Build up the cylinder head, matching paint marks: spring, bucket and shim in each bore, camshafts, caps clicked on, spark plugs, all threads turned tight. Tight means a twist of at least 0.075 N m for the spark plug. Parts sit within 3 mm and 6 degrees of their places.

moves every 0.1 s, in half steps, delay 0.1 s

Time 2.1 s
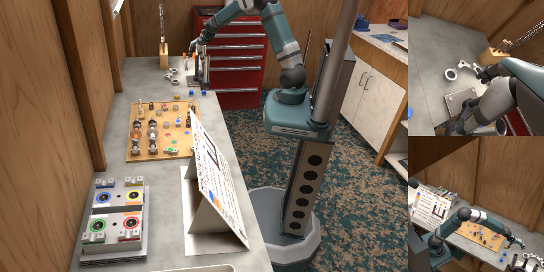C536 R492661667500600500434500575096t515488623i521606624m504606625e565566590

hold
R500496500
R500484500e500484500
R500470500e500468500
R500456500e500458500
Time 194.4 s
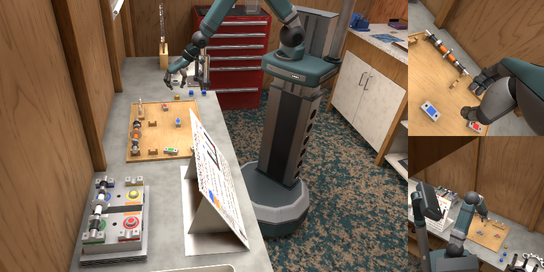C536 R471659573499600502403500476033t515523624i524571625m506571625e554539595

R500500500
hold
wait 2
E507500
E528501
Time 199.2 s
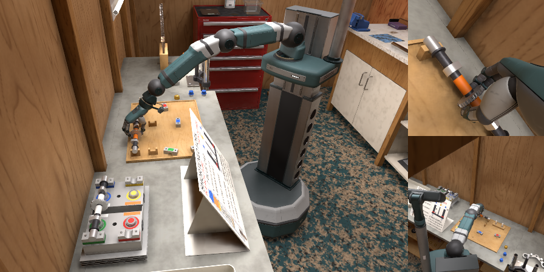C536 R426702535498600503408500461034t515523624i524572625m506571625e524608575

hold
R498500499500500500500i499499500
Rt500504501i500492500m500494500
Rt500504500i500492499
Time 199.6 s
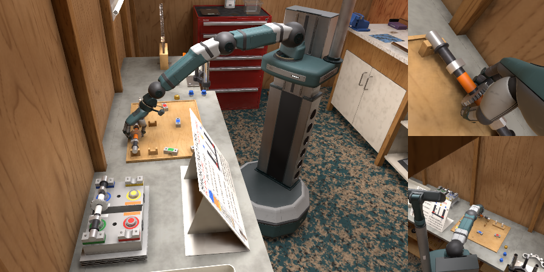C536 R426704535499600503408500461034t515523624i524572626m507571626e524609575

Rt500504500i500492499m500493499
Rt500505500i499492499m500493499
R502498501m500493499
Rt500504500i499493499m500493499
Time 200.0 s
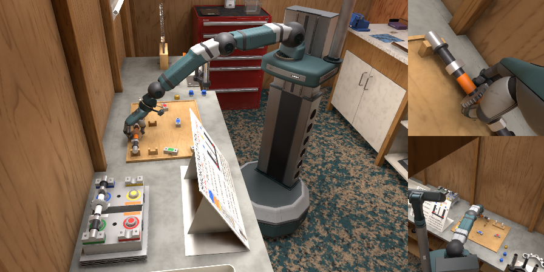C536 R426704535499600503408500461022t515528625i525564626m506565626e524609575

Rt500505500i499492499m500494499
Rt500505500i499492499m500494499
Rt500505500i499492499m500499499
Rt501506500i499491499
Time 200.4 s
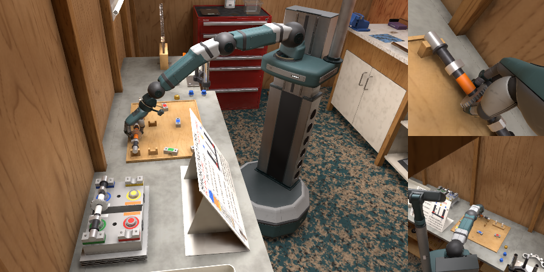C536 R426704535498600503408500461014t514532625i525562627m506561626e524609575

Rt501506500i499490499
Rt502507500i498490499
Rt502506498i497492497m500497499
Rt503514495i496488495m500494498
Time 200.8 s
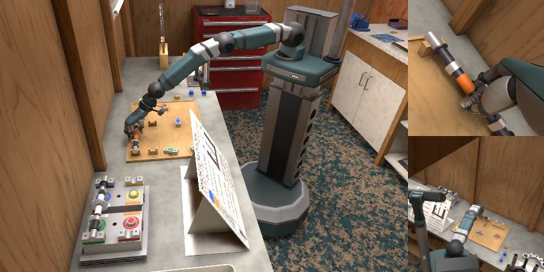C536 R426704535499600503408500461012t513534626i527560628m506562625e524609575

Rt504521491i495484493m500491496
Rt504521492i496484494m500490496
hold
hold
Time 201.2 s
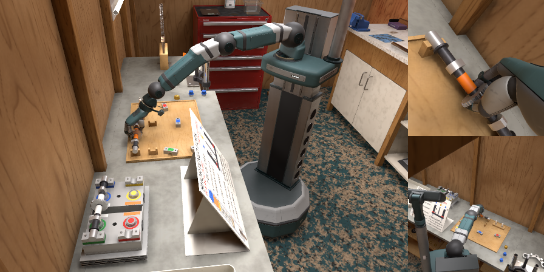C536 R426704535499600502408500461006t513538624i526558627m506559624e524609575

Rm500494498
hold
Rm500499500
hold
hold
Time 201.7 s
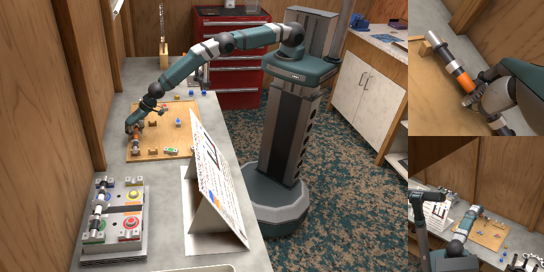C536 R426704535499600502408500462003t514539624i527559627m505555623e524609575

hold
hold
R501496503
R501494503
Ri494483494m501500500
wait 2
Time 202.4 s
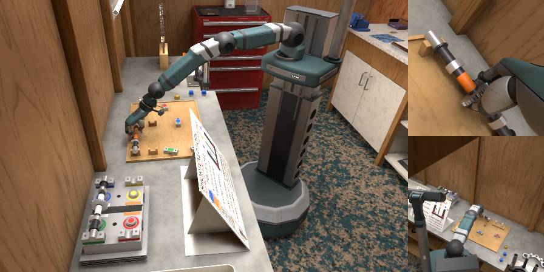C536 R426704535499600502408500462003t513539623i526560627m506555623e524608575

R499482502
R499468502
R501458503
R501456503i496481493m500499500
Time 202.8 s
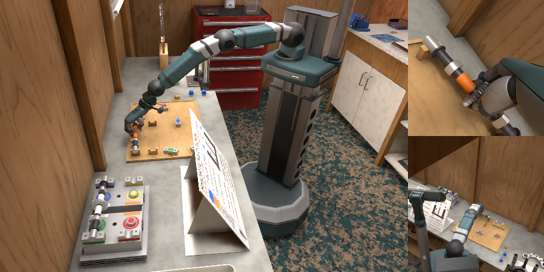C536 R426699535499600503408500461002t512540623i525560627m506555623e524604576

R500450500m499496498
R503438499
R511418498498500499500
R518398498498502499500
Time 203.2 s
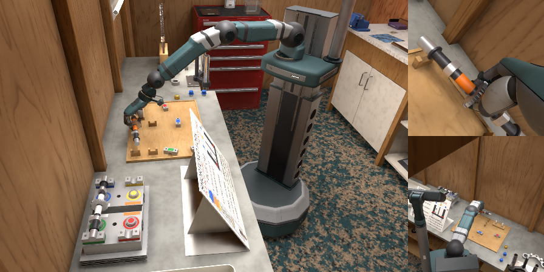C536 R427687535499600503408500461001t512540623i527558627m505553622e526592576

R527382496497502498500
R532370495497504498500
R534364496496504499500t507517494i494482493
R535364497497504498500
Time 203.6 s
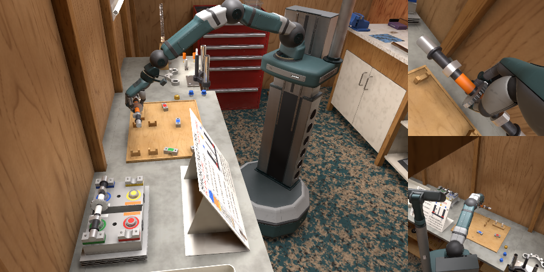C536 R433662534499600500407499463001t512540623i526558627m505553622e533570577

R534364496495504497500
R534366496495504497500
R532374495497504498500
R529384495497502498500
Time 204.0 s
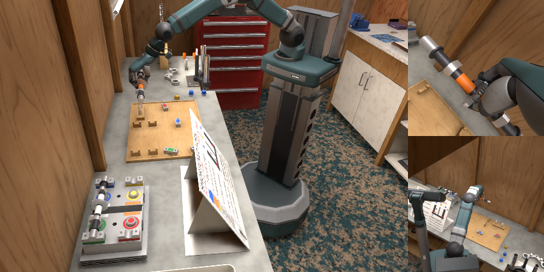C536 R440635533500600497406499466001t512539623i526558627m505553622e543553580

R524410496497502498500
R517436497
R508466498
hold
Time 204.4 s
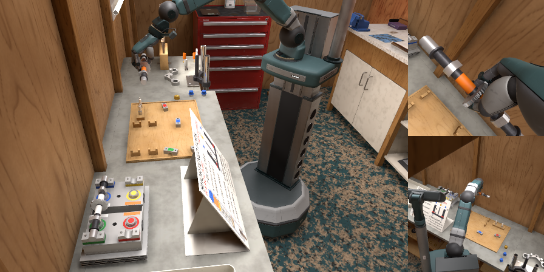C536 R444621533501600495406500467001t512539623i526558627m505553622e548547582

hold
hold
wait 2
R503496499
Rt508517493
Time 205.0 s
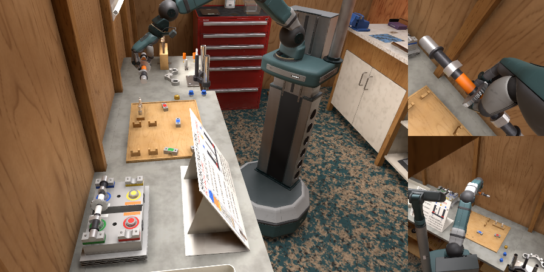C536 R443621533501600496406500467001t512539623i526558627m505553622e548547582

hold
R501494498
hold
B498500503
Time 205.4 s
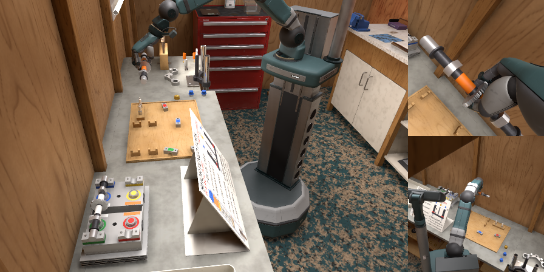C536 R443621532501600495406500467001t512539623i526558627m505552622e548547582

B494500513
Rt508517494i495481492 B487500528
R506492499 B480499544
B475499556
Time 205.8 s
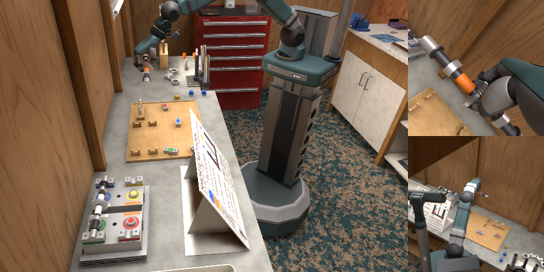C536 R450622526502600496407500462001t513539623i526557626m505552622e554547580

R507492500 B471498565
B468498570
R503494500 B466498574
B466498573
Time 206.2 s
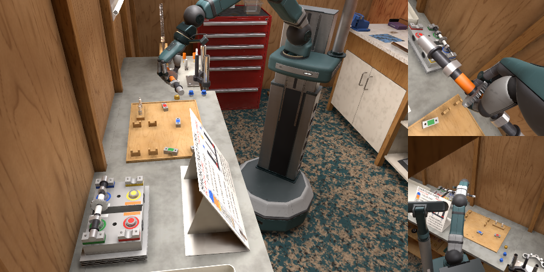C536 R480621506503600496417500445000t513539623i527557626m505552622e571547579

Ri493481492 B467498572
B470498565
B474498555
R498496501i497481493m501500500 B480499542
